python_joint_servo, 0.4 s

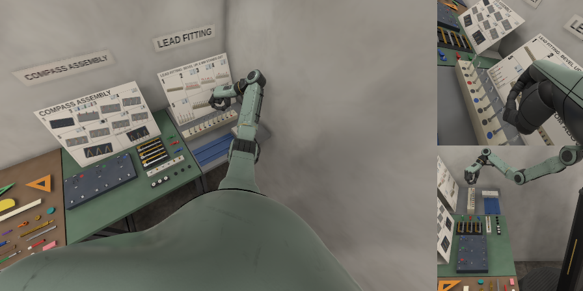R joints -1 48 62 52 -100 -71, 729 187 922, -1 23 -97, 6 97 23, 0, tips 22 49 129, 25 62 130, 8 53 78, -14 50 70. Torso joints 564. Base. Head 14 56. Camera 99 18 1531, 54 14 -83, 25 -97 0
arm.servo_j([-0.019, 0.842, 1.074, 0.899, -1.745, -1.234])
arm.gripper.move(0.000)
arm.move_thumb(0.022, 0.049, 0.129)
arm.move_index(0.025, 0.062, 0.130)
arm.move_middle(0.008, 0.053, 0.078)
arm.move_ring(-0.014, 0.050, 0.070)
torso.move(0.564)
base.move(0.000, 0.000, 0.000)
head.move(0.250, 0.980)

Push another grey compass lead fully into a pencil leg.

arm.servo_j([-0.022, 0.850, 1.049, 0.890, -1.740, -1.237])
arm.move_thumb(0.026, 0.068, 0.116)
arm.move_index(0.029, 0.045, 0.119)
arm.move_middle(0.008, 0.054, 0.077)
arm.move_ring(-0.014, 0.051, 0.069)
